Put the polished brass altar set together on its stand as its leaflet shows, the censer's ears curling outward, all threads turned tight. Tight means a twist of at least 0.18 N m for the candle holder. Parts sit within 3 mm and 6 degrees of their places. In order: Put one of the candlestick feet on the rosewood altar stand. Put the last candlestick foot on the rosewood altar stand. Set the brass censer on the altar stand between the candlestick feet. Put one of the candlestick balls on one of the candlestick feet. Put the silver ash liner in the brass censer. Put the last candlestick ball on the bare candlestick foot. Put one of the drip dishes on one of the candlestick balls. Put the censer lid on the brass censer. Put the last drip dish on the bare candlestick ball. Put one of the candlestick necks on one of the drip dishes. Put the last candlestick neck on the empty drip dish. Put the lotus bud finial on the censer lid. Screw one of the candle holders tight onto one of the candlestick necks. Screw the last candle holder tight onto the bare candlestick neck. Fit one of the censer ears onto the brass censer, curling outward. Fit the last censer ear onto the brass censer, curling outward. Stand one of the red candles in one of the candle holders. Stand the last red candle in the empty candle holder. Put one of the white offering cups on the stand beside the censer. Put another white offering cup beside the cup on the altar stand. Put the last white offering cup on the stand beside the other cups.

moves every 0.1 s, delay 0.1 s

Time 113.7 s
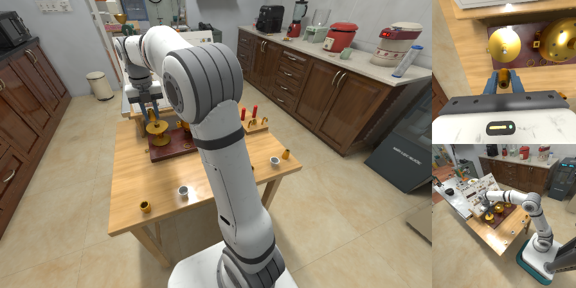C543 R439588387499600500593501536028e494528314 E477543

R495497521
R497505510
R499505503
hold
hold
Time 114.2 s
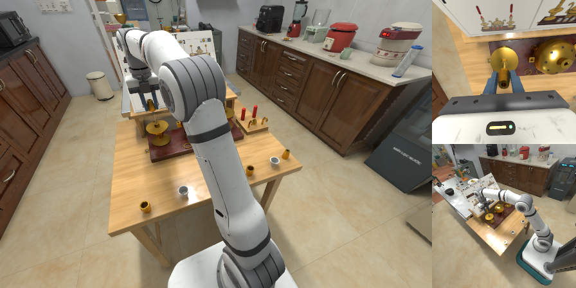C543 R437588395499600500593501536028e491532319 E477543

hold
hold
R500501499
R501503499
R501504500
R501504500
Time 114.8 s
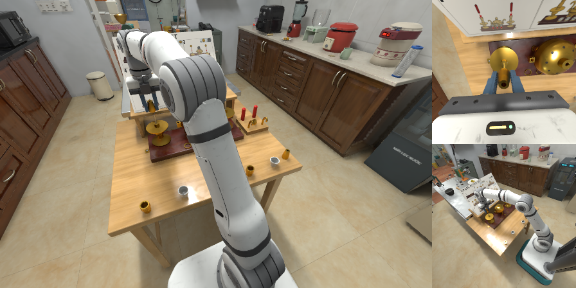C543 R437589395499600500593501536028e492532319 E477543

R500504500
R500504500
R500504500
R500504499
R500503499
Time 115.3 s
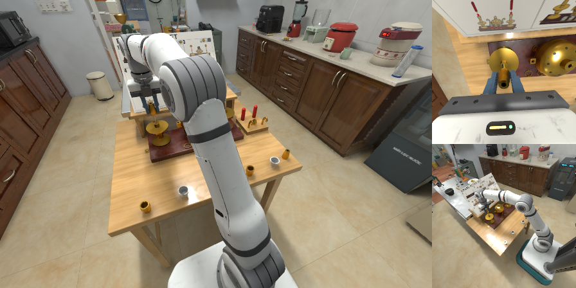C543 R437591395499600500593501536028e492532319 E477543

hold
R500500500
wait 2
R500507500
R500516500
R500521500
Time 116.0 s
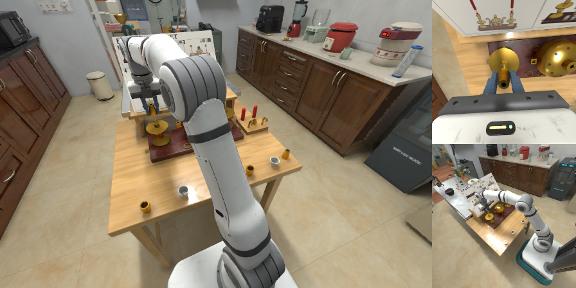C543 R437593395499600500593501536028e492532319 E477543

R501520500
R501516500
R500513500500500500512
R500507499
hold
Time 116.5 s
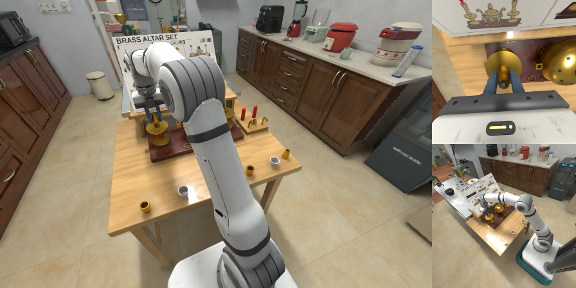C543 R437604395499600500593501536033e491532320 E477543

hold
R500500500
hold
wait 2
R500490500
R500480500
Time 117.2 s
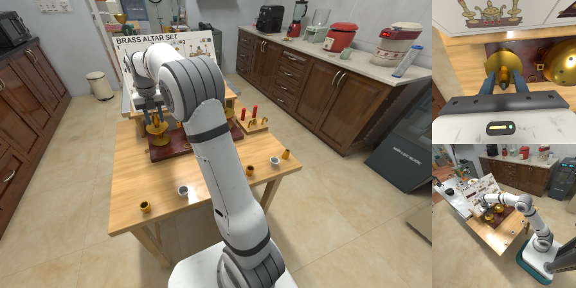C543 R437603395499600500593501536040e491532320 E477543

R500470500
R502465500
R511464498
R523468496
R537478494
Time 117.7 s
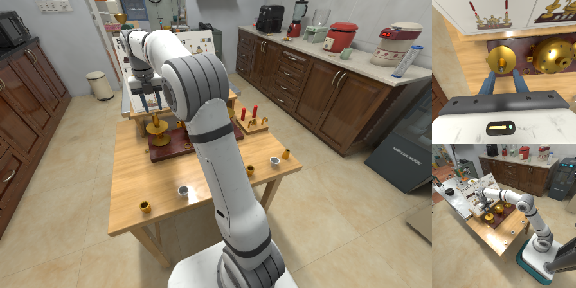C543 R440586394499600500593501536040e493531318 E477543

R547490493
R552498492
R552503492
R552508492
R552511492
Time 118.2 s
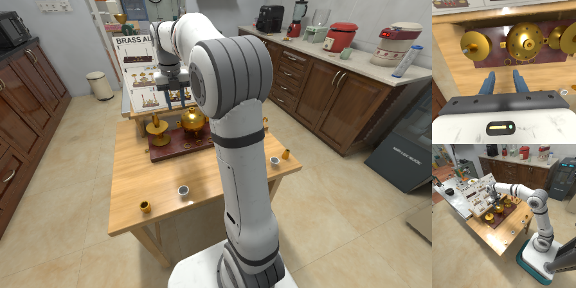C543 R466584391498600500593501536040e506523308 E477543

R551512492
R550513492500500499503
R550514492
R551514492
R551514492
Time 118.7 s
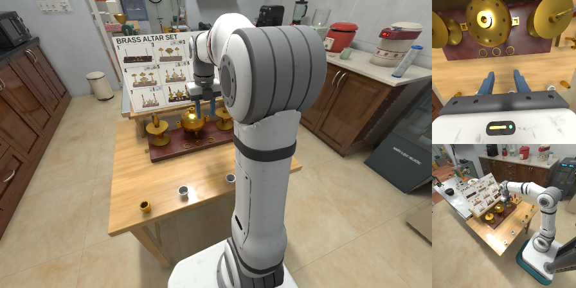C543 R493591387499600500593501536043e517519298 E477543

R550514492
R550514493
R550514493
R551514492
R551513492
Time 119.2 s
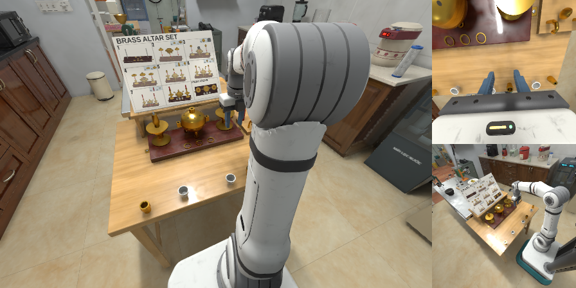C543 R521599383499600500593501536043e523517293 E477543

R550513493
R550514493
R551514492
R551514492
R550514493
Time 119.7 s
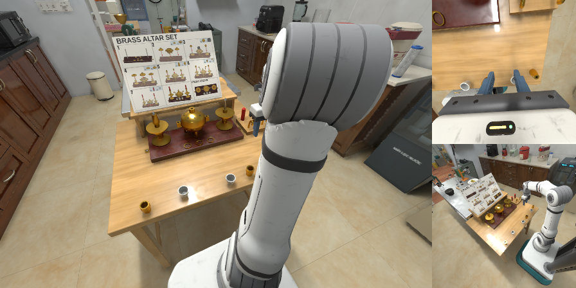C543 R549606379499600501593501536043e527517293 E477543

R550515493
R549516493
R545517494
R532517496
R519515498
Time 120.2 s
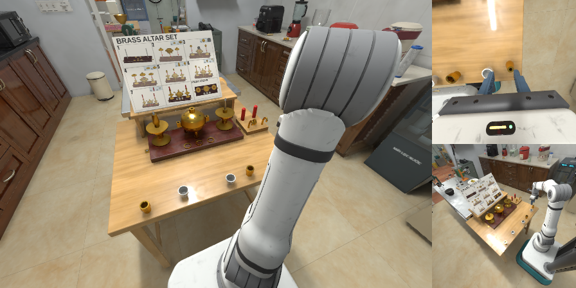C543 R575616375499600501593501536043e536520300 E477543

R508509499
hold
hold
hold
hold
R500509501
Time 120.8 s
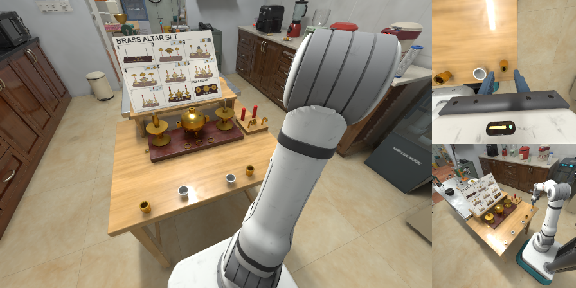C543 R577618375500600501593500536043e537520301 E477543

R500519501
R500528500
R500531500
R500527500
R500520500
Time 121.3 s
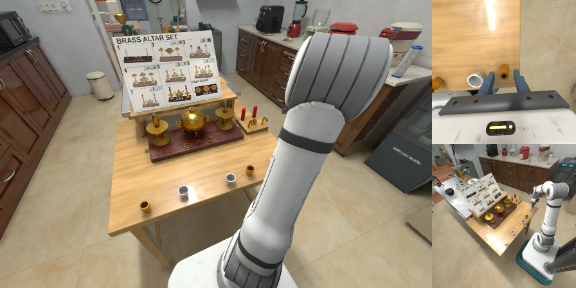C543 R577629375500600500593500536043e540522305 E477543

R500510499
R500503500
hold
R500500500500500500460
R500500500500500500460
R500500500500500500460
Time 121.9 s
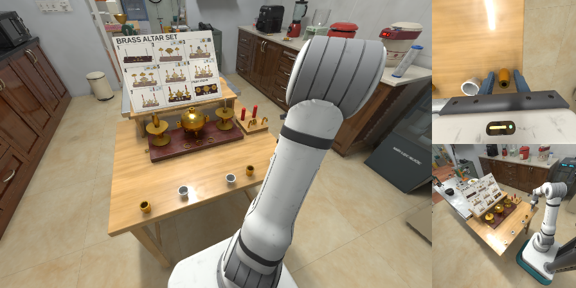C543 R577635375500600501593500536043e541523308 E477543

R500499500500500500464
hold
hold
hold
hold
R500491501
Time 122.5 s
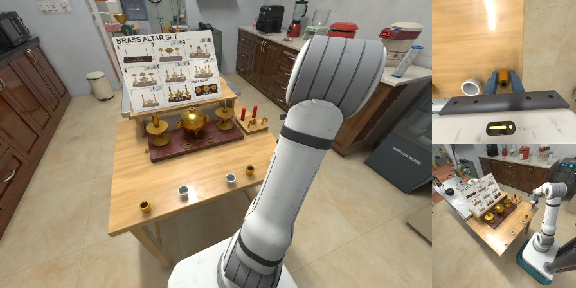C543 R577635375500600501593500536028e541523308 E477543

R497481503
R487473509
R476469517
R468469525
R464471528
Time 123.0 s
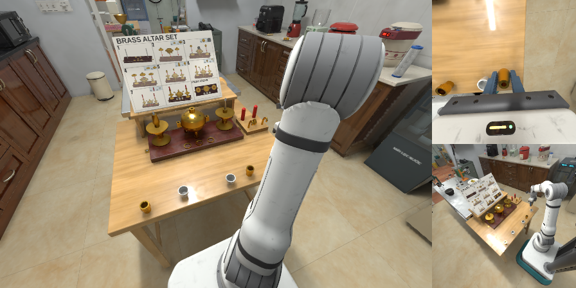C543 R568621382500600501593500536028e536521305 E477543

R462473529
R461474530
R461474530
R461474530
R461474530
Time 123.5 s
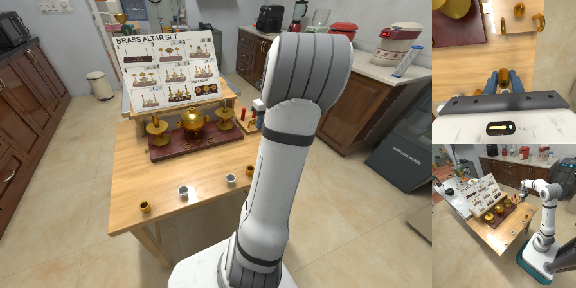C543 R549608396500600500593500536028e531522308 E477543

R461474530
R461474530
R462474529
R462474530
R462475530
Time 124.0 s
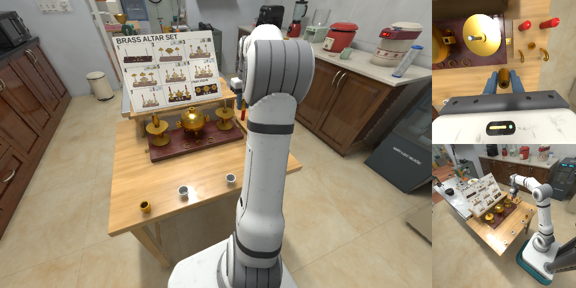C543 R528594412500600500593500536028e525525318 E477543

R464480528
R468486524
R479496515
R490504508
R497505503
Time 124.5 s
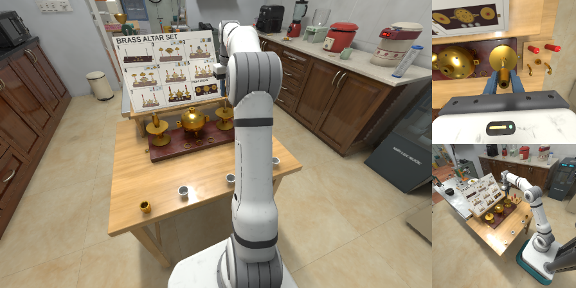C543 R512587423500600500593500537028e519533331 E477543

hold
hold
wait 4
R500501500
R500503500
R500504499
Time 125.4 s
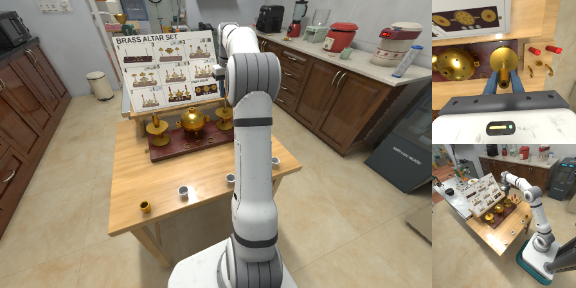C543 R511588424499600500593500537028e519533331 E477543

R500504499
R500504500
R500505500
R500505500
R500504500
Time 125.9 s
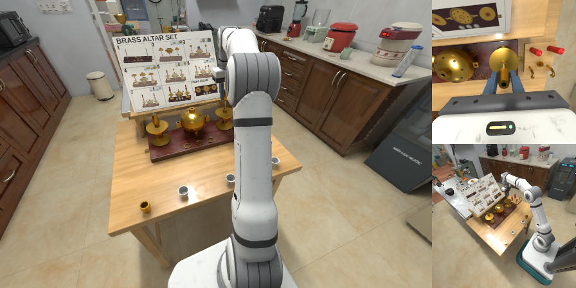C543 R511591424499600500593500537028e519533331 E477543

hold
hold
hold
R501507499
R501516499
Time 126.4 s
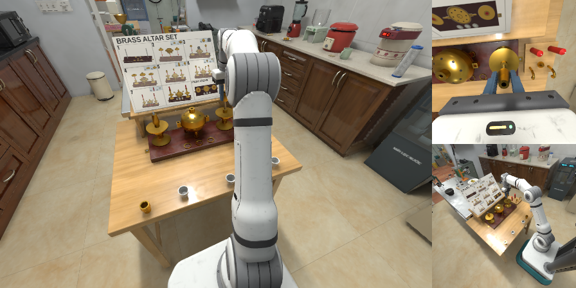C543 R511592424499600500593500537028e519533331 E477543

R500520500
R500519500
R500517500
R500513500500500500512
R500507500
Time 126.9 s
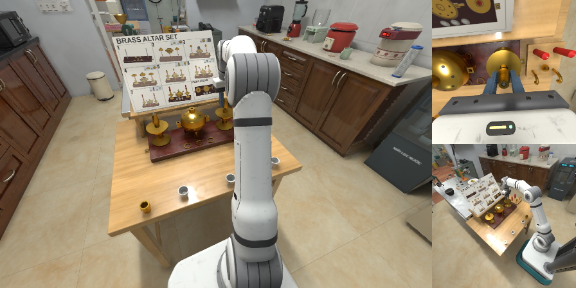C543 R511601424499600500593500536028e519533332 E477543

R500502500
hold
hold
hold
R500490499
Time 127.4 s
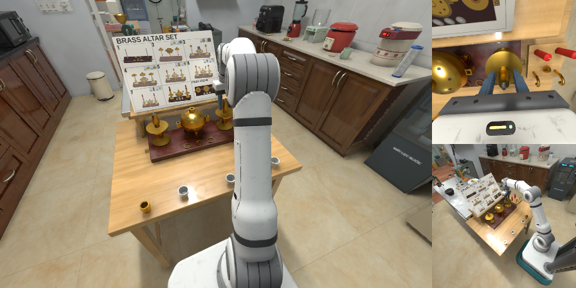C543 R511603424499600500593500536040e519534332 E477543

R500480500
R500469500
R502464500
R507465500
R514472501
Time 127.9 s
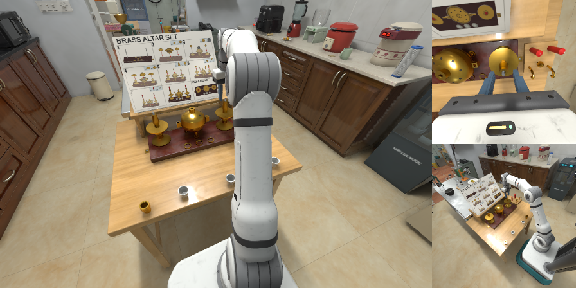C543 R512589424499600500593500537040e519533331 E477543

R525489503
R535507503
R540522504
R541530504
R540535504
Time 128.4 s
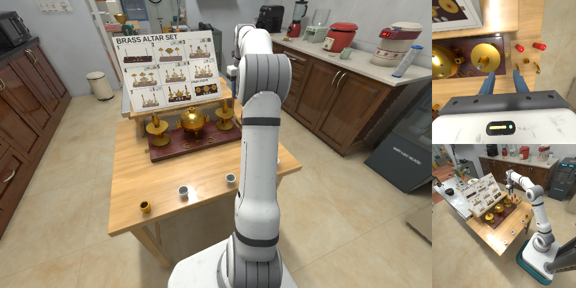C543 R531593426499600500593501537040e527534333 E477543

R539536503
R537536503
R533536503
R523530502
R513521501
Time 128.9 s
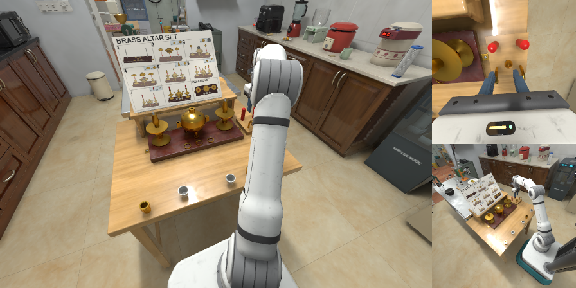C543 R549612428499600500593501536040e534538337 E477543

R506511501
hold
hold
hold
hold
R500507499
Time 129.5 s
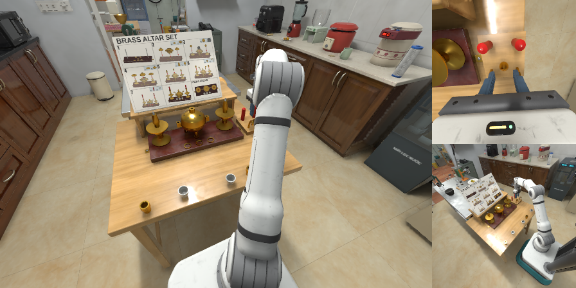C543 R550614428500600500593500536040e535539338 E477543

R500516499
R500525500
R500528500
R500524500
R500517500
